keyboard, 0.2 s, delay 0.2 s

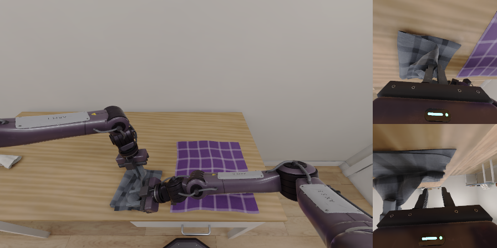R -215 598 179, -89 45 0, 1 0 -100, 34. L -199 584 273, 15 96 -24, 99 -14 4, 10. Base. Head 0 45. Camera 1478, 0 71 70, 100 0 0

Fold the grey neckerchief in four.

R> d1 s1 L> f1 j1 x2
